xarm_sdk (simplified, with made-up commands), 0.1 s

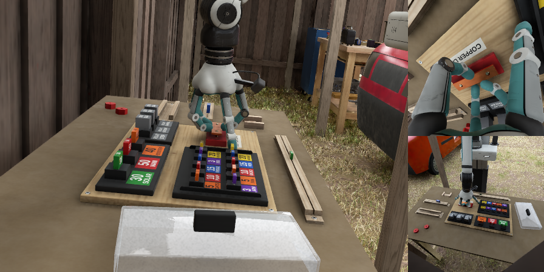R 542 20 895, -5 -11 -99, 100 -1 -5, 20, tips 0 -19 133, 100 -33 140, 10 14 133, -12 14 133, -94 -31 144. Base. Camera 592 1028 1153, -3 -96 -26, -100 0 8
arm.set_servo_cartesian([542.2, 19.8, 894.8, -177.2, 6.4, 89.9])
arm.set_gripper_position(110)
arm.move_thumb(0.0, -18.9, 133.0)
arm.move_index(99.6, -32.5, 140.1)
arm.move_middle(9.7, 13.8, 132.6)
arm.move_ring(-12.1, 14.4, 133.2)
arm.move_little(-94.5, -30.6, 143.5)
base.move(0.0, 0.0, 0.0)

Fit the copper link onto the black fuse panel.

arm.set_servo_cartesian([542.3, 19.8, 892.0, -177.2, 6.5, 89.9])
arm.set_gripper_position(28)
arm.move_thumb(0.0, -8.9, 125.0)
arm.move_index(100.2, -32.5, 140.2)
arm.move_middle(10.3, 8.7, 130.2)
arm.move_ring(-12.1, 6.4, 128.1)
arm.move_little(-99.2, -32.1, 140.0)
